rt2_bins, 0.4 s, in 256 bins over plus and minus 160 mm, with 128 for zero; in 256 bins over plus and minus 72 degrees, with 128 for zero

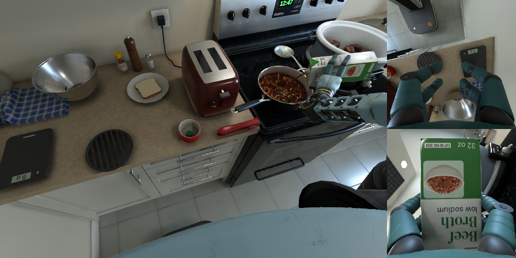R 494 -710 181, 59 -80 13, -16 -27 -95, 79, tips 19 -48 131, 19 47 131, -19 47 131, -19 -48 132. L 430 371 327, -1 0 -100, 24 97 0, 34, tips 19 25 131, 19 -25 131, -19 -25 131, -19 25 131. Camera 120 -22 643, 51 -16 -85, -30 -96 0

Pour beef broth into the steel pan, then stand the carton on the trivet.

0 128 128 128 128 128 128 108 128 128 128 128 128 128 128 128 128 128 128 128 128 128 128 128 128 128 177 128 128 128 128 128 128 128 128 128 128 128 128
